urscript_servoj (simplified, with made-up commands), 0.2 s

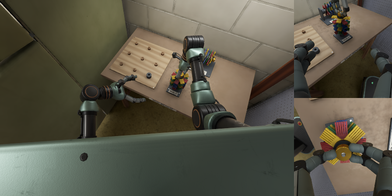R joints 25 -1 78 0 -102 41, 548 -233 143, 0 0 -100, 75 -66 0, 21, tips 0 -20 129, 12 18 131, -12 19 130. L joints -9 -6 107 53 -77 11, 443 18 204, 32 -82 -47, -95 -31 -9, 114, tips 0 66 146, 12 -64 147, -12 -65 146. Torso joints 882. Base. Head -4 66. Camera 114 -5 809, 41 -3 -91, -7 -100 0
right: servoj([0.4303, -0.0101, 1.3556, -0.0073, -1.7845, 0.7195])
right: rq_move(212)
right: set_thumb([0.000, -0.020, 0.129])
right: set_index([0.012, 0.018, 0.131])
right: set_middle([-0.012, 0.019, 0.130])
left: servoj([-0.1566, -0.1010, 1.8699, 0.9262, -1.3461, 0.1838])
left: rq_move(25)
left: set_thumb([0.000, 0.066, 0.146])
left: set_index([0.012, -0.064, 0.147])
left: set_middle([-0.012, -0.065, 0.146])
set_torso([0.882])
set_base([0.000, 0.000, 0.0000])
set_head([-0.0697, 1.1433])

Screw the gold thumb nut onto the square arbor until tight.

right: servoj([0.4278, -0.0045, 1.3586, 0.0071, -1.7829, 1.1614])
right: rq_move(242)
right: set_thumb([0.000, -0.009, 0.124])
right: set_index([0.012, 0.008, 0.126])
right: set_middle([-0.012, 0.008, 0.125])
left: rq_move(24)
set_base([0.000, 0.000, 0.0001])
set_head([-0.0667, 1.1433])
